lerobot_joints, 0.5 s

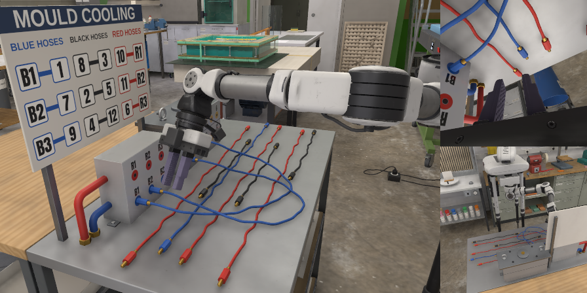R joints -68 104 95 92 -75 -88 -94, 778 313 129, 13 47 -87, -94 33 4, 26. Torso joints 585. Base. Camera 424 891 489, 35 -85 -38, -93 -38 -2
{"j1.pos": -68.1, "j2.pos": 104.1, "j3.pos": 95.4, "j4.pos": 91.7, "j5.pos": -74.8, "j6.pos": -88.4, "j7.pos": -94.2, "grip.pos": 23, "t1.pos": 585.1, "forward.pos": 0.0, "left.pos": 0.0, "turn_left.pos": 0.0}

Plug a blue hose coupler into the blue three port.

{"j1.pos": -65.8, "j2.pos": 99.4, "j3.pos": 100.5, "j4.pos": 81.6, "j5.pos": -71.9, "j6.pos": -90.7, "j7.pos": -104.4, "grip.pos": 23, "t1.pos": 585.6, "forward.pos": 0.2, "left.pos": 0.0, "turn_left.pos": 0.0}
